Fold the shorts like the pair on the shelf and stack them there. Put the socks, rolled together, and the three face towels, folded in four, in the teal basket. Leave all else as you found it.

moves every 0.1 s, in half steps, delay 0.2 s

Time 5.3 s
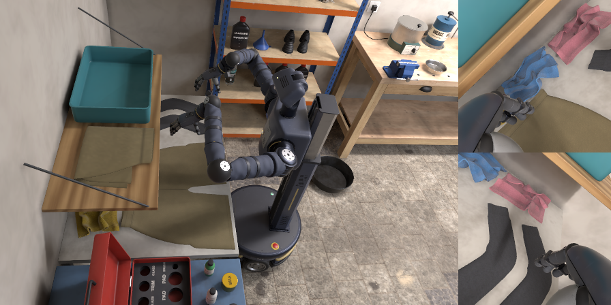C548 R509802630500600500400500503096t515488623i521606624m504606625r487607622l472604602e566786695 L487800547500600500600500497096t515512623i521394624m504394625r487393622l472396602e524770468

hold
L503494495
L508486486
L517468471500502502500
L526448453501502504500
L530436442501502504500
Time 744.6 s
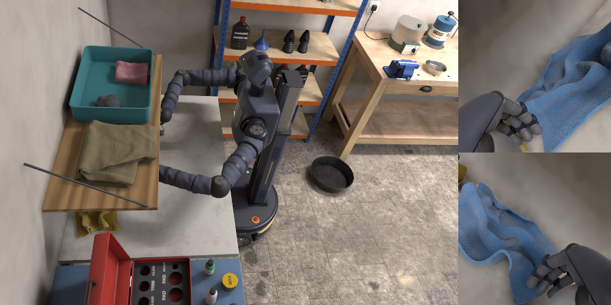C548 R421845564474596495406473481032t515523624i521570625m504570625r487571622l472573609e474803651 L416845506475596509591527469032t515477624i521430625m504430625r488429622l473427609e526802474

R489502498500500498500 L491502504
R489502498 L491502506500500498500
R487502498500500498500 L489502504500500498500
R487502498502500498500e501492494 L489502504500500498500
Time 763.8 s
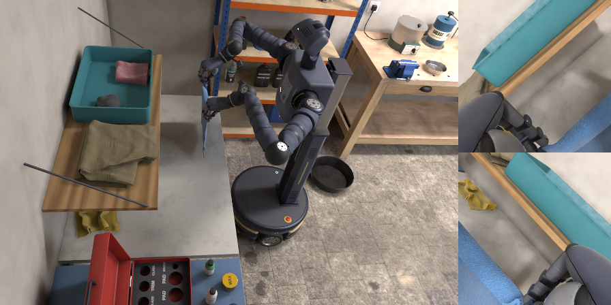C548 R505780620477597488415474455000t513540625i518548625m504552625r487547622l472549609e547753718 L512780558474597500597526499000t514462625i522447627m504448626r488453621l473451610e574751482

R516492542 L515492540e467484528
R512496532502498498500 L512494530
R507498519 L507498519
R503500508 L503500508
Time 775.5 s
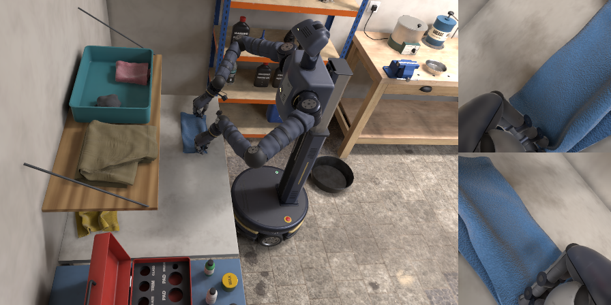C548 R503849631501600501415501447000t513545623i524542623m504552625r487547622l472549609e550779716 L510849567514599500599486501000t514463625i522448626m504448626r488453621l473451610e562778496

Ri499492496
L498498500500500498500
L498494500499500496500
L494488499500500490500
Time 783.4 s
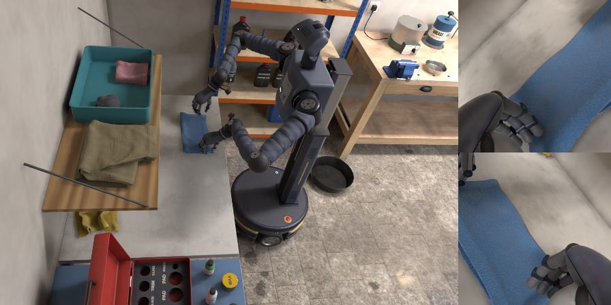C548 R505839629500600500420500440030t515525624i521569626m504569625r487570621l473572609e550773718 L517849570495600500600505498028t515475625i521432625m504431625r488431622l472429609e566781494

hold
hold
hold
L502504500
L500506500
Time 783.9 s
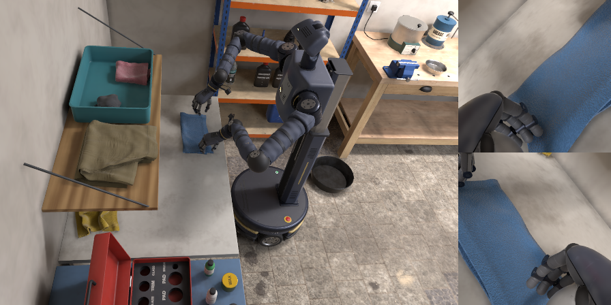C548 R505839629500600500420500440030t515525624i521569626m504569625r487570621l473572609e550773718 L516849570495600500600505498028t515475625i521432625m504431625r488431622l472429609e565780494

L500508500
L500508500
L500508500
L500508500
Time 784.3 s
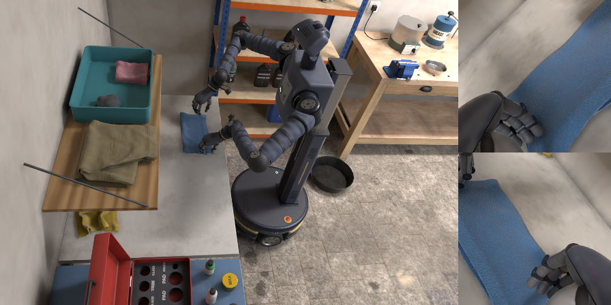C548 R505839629500600500420500440030t515525624i521569626m504569625r487570621l473572609e550773718 L516850570495600500600505498028t515475625i521432625m504432625r488431622l472429609e565781494

L500508500500500500500m500500501
R498500498
Li501499501
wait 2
L500508500t500494500i500505500m500505500r500505500l500505500
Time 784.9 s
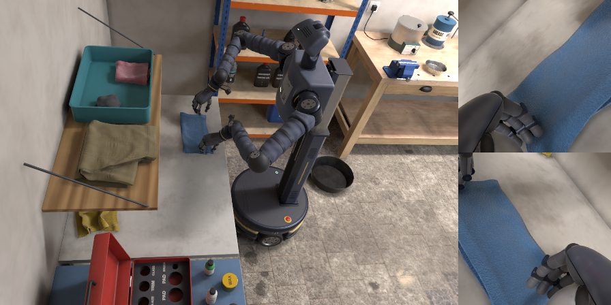C548 R505839629500600500420500440030t515525624i521569626m504569625r487570621l473572609e550773718 L516851570494600500600506498028t515475625i521432626m504432625r488431622l472429609e566781494

L498508500i500506500
L496508501t500494500i500506500m500505500r500505500l500505500
L496508499t500494500i500507500m500505500r500505500l500505500
L496508499t500494499i500507499m500505500r500505500l500505500
L496508499t500494499i500507499m500505500r500506500l500505500
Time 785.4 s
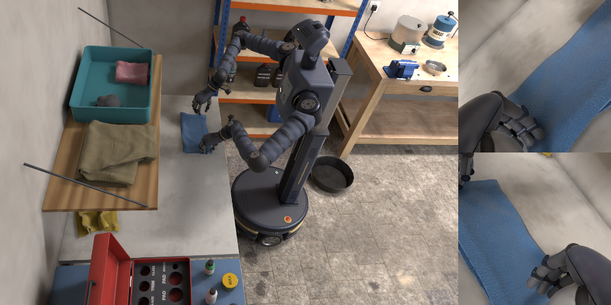C548 R505839629500600500420500440030t515525624i521569626m504569625r487570621l473572609e550773718 L515850570494600500600506498018t515470625i521438626m504437625r488436622l472434609e565781494

L496508499t500494499i500507499m500505500r500506500l500505500
L496506499t500496500m500504500r500506500l500505500
R500500500 L496508499t500495500i500505500m500504500r500506500l500505500
L496508499t500499500i500506500m500505500r500506500l500505500
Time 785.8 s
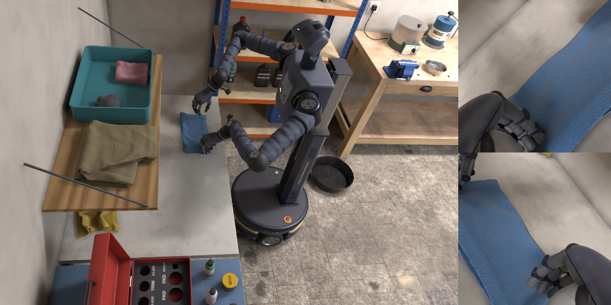C548 R505839629500600500420500440030t515525624i521569626m504569625r487570621l473572609e550773718 L514850570494600500600506498007t515466625i521444626m504443625r488443622l472441609e565781495

L496508499i500506499r500506500l500505500
Li500507498m500505500r500505500l501505500
Lm500505500l501505500
Li500501500m500505500
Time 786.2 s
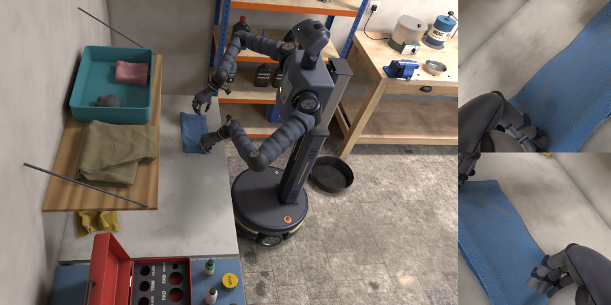C548 R505839629500600500420500440030t515525624i521569626m504569625r487570621l473572609e550773718 L513850570494600500600506498006t515469626i521449626m504447625r488450622l472447609e565781495

Lt501490498i500502499m500501499
L504508497t502481495i499506498m501503498
Lt503474491i499511495m501506496
Lt503473490i499513495
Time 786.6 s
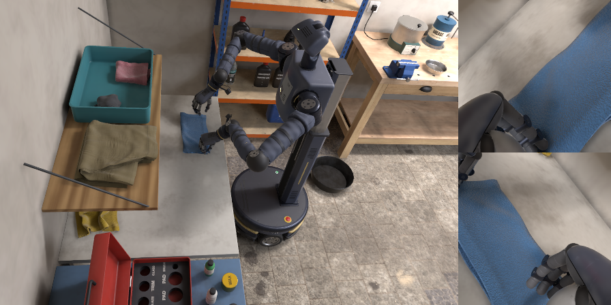C548 R505839629500600500420500440030t515525624i521569626m504569625r487570621l473572609e550773718 L513850570494600500600506497004t515468626i521450625m504449626r488453622l473451609e565781495

Lm500506497
hold
Lt501477491i496513494m500505498
hold
